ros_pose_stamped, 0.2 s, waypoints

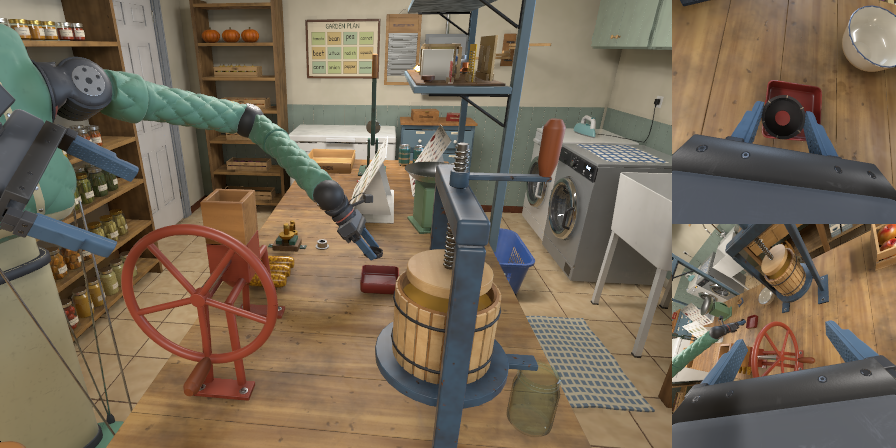R 783 -111 486, 42 69 -59, 58 -70 -41, 110. L 737 636 98, 59 22 -78, 35 -94 0, 55. Base. Camera 1234 -358 650, -49 78 -39, 85 53 -1
right_pose: {position: {x: 0.7828, y: -0.1114, z: 0.4858}, orientation: {x: -0.864, y: -0.216, z: -0.323, w: 0.320}}
right_gripper: {position: 0.1100}
left_pose: {position: {x: 0.7368, y: 0.6358, z: 0.0982}, orientation: {x: -0.928, y: -0.167, z: -0.328, w: 0.060}}
left_gripper: {position: 0.0554}
base: {forward: 0.0000, left: 0.0000, turn_left: 0.000}

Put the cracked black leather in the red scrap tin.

right_pose: {position: {x: 0.7833, y: -0.1113, z: 0.4854}, orientation: {x: -0.864, y: -0.216, z: -0.324, w: 0.321}}
left_pose: {position: {x: 0.7664, y: 0.6250, z: 0.0835}, orientation: {x: -0.933, y: -0.105, z: -0.342, w: 0.040}}
left_gripper: {position: 0.0455}
